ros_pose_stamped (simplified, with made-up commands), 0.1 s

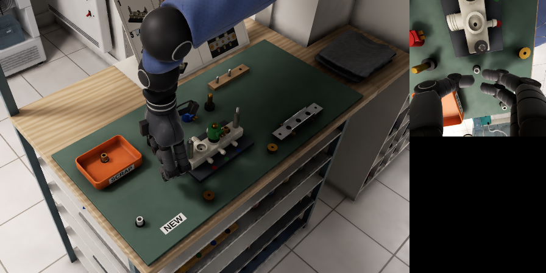R 749 121 52, -4 1 -100, -95 32 4, 12, tips 0 -18 158, 15 17 160, -15 16 160. Base. Camera 298 534 785, 44 -54 -72, -75 -66 4
pose: {position: {x: 0.7493, y: 0.1207, z: 0.0522}, orientation: {x: 0.583, y: -0.812, z: -0.014, w: 0.011}}
gripper: {position: 0.0118}
thumb: {thumb_x: 0.0000, thumb_y: -0.0179, thumb_z: 0.1583}
index: {index_x: 0.0152, index_y: 0.0167, index_z: 0.1602}
middle: {middle_x: -0.0152, middle_y: 0.0161, middle_z: 0.1600}
base: {forward: 0.0000, left: 0.0000, turn_left: 0.000}

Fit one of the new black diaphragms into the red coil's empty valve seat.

pose: {position: {x: 0.7509, y: 0.1200, z: 0.0523}, orientation: {x: 0.571, y: -0.821, z: -0.013, w: 0.012}}
gripper: {position: 0.0119}
thumb: {thumb_x: 0.0000, thumb_y: -0.0178, thumb_z: 0.1583}
index: {index_x: 0.0152, index_y: 0.0172, index_z: 0.1602}
middle: {middle_x: -0.0152, middle_y: 0.0163, middle_z: 0.1601}
base: {forward: 0.0000, left: -0.0001, turn_left: 0.000}
